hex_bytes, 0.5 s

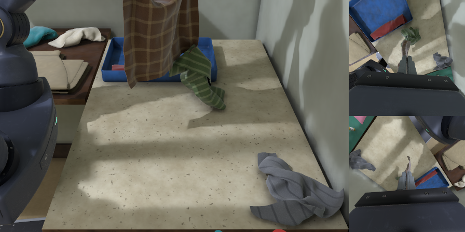R -98 219 764, -1 100 0, -81 -1 59, 3. L 42 210 928, 0 100 0, 86 0 -52, 3. Base. Camera 611, 0 59 81, 100 0 0

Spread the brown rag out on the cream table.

7FE80E806800800800F86800800800800800800F81800800800
